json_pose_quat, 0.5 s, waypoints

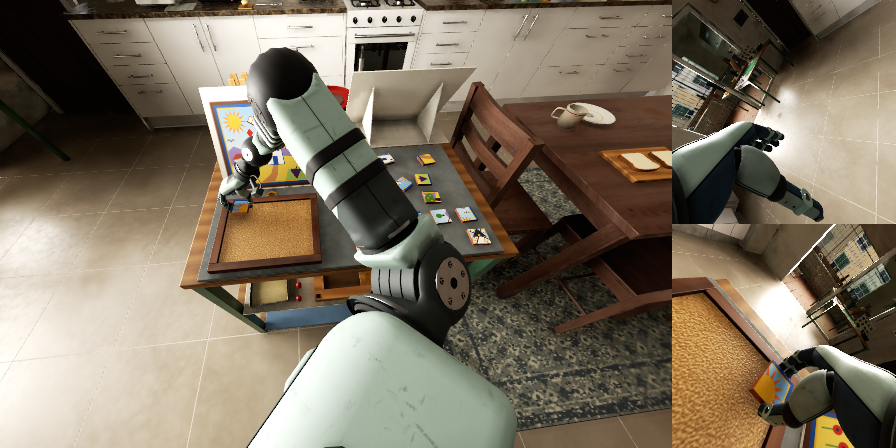R 578 -229 62, 0 1 -100, 76 65 0, 45, tips 12 12 104, 20 70 105, 5 70 105, -8 36 47. L 454 380 261, 0 0 -100, -99 -15 0, 81, tips 13 10 103, 18 -89 104, 3 -89 105, -11 -90 102. Base. Head -53 55. Camera 98 -57 576, 34 -46 -82, -80 -60 0
{"right": {"position": [0.578, -0.229, 0.062], "rotation": [0.003, -0.419, -0.908, -0.003], "gripper": 0.045, "thumb": [0.012, 0.012, 0.104], "index": [0.020, 0.070, 0.105], "middle": [0.005, 0.070, 0.105], "ring": [-0.008, 0.036, 0.047]}, "left": {"position": [0.454, 0.380, 0.261], "rotation": [0.002, -0.759, 0.651, 0.001], "gripper": 0.081, "thumb": [0.013, 0.010, 0.103], "index": [0.018, -0.089, 0.104], "middle": [0.003, -0.089, 0.105], "ring": [-0.011, -0.090, 0.102]}, "base": [0.000, 0.000, 0.000], "head": [-0.930, 0.960]}

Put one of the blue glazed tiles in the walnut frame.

{"right": {"position": [0.581, -0.225, 0.058], "rotation": [0.002, -0.406, -0.914, -0.006], "gripper": 0.030, "thumb": [0.013, 0.025, 0.102], "index": [0.020, 0.062, 0.104], "middle": [0.005, 0.064, 0.104], "ring": [-0.008, 0.037, 0.047]}, "left": {"position": [0.453, 0.380, 0.261]}, "head": [-0.927, 0.960]}
